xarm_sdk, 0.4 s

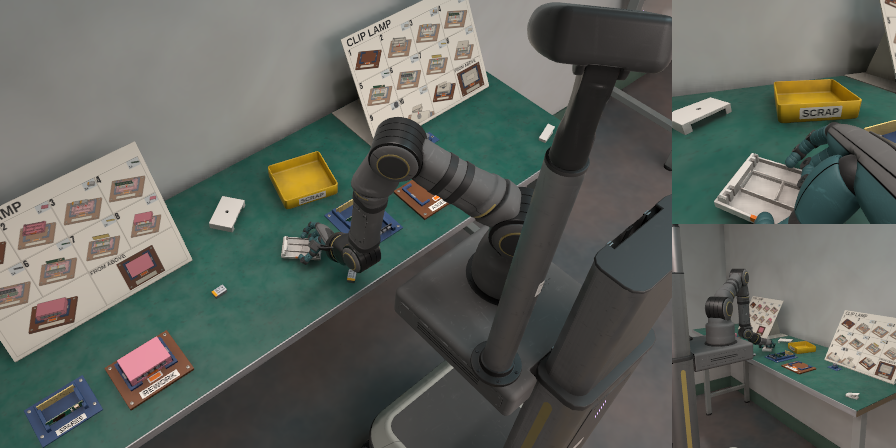R 464 203 17, 48 52 -71, 73 -68 0, 32, tips 13 9 95, 13 70 97, 5 37 56. Base. Camera -338 738 1252, 50 -40 -77, -63 -77 -1
arm.set_servo_cartesian([463.9, 203.1, 16.7, 179.9, -45.1, 47.2])
arm.set_gripper_position(337)
arm.move_thumb(12.8, 9.0, 95.0)
arm.move_index(12.9, 70.2, 96.7)
arm.move_middle(5.2, 36.9, 55.9)
base.move(0.0, 0.0, 0.0)

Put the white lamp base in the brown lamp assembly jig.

arm.set_servo_cartesian([455.4, 134.6, 46.5, 179.7, -44.5, 55.1])
arm.set_gripper_position(181)
arm.move_thumb(13.8, 16.0, 94.0)
arm.move_index(13.9, 63.2, 95.7)
arm.move_middle(5.2, 36.9, 53.9)
base.move(0.1, 0.0, 0.0)
